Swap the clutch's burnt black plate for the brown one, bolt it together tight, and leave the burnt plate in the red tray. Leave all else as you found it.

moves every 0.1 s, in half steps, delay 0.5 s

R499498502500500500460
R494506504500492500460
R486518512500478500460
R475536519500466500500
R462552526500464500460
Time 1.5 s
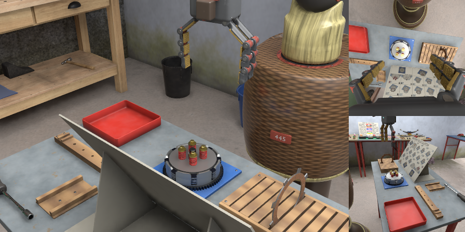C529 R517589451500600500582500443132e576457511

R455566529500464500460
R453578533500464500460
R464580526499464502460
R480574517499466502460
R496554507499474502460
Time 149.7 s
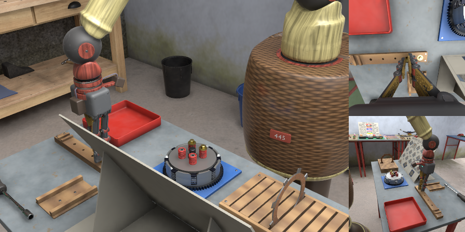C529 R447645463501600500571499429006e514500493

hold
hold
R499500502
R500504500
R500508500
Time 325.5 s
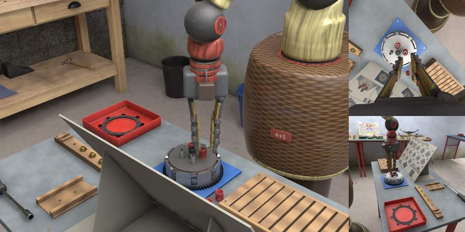C529 R513630447500600500599500490024e554474490

R515516461500610500500
R511528472500608500500
R504536487498608499500
R503538499497610501500
R499534504499610502500
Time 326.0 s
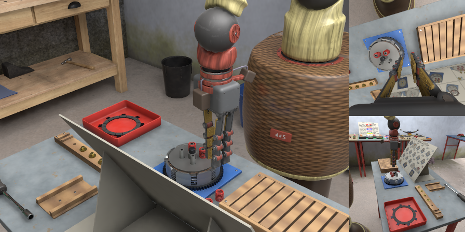C529 R517630434500600500547500412024e556475483

R501528504500586500500
R501522503498544499500
R501516503
R499510502
R499504502
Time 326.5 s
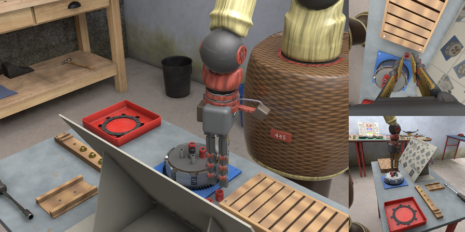C529 R519639429500600500452500412024e554481476

hold
hold
hold
R499506502
R499512502
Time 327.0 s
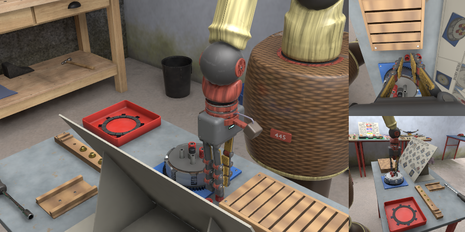C529 R519644429501600500429500430024e552485473

R499516502
R499514502
hold
hold
hold
hold
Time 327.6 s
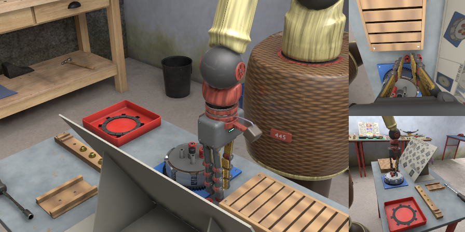C529 R519646429500600500429500429024e551486472

R501498503500500500488
hold
hold
R499496502
hold
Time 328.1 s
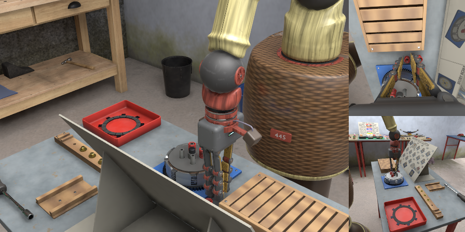C529 R519648429500600500429500429024e550487471

hold
hold
hold
R499494502
R499480502
R499462502
